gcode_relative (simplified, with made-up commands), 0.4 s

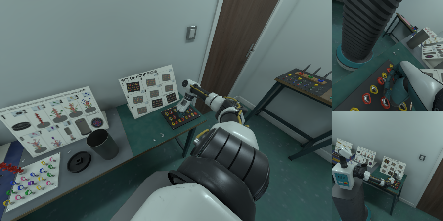R 302 -536 34, 0 0 -100, 6 100 0, 0, tips 18 39 107, 20 52 108, 7 44 65, -10 41 58, -22 41 53. Base. Head -48 47. Camera 47 -66 664, 45 -51 -74, -75 -66 0

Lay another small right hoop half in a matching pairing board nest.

G91 G1 X-2.3 Y1.8 Z-7.5
